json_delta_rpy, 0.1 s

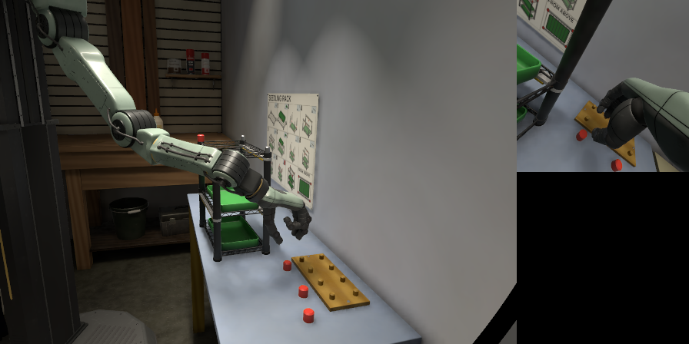R 786 -180 105, 17 10 -98, 87 46 20, 34, tips 20 30 148, 31 83 150, 8 83 150, -13 48 80. Base. Camera 785 -1017 476, -9 97 -23, 99 10 2

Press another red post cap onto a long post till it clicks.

{"arm": {"position": {"x": 0.0, "y": 0.0, "z": -9.0}, "grip": 0.30}}
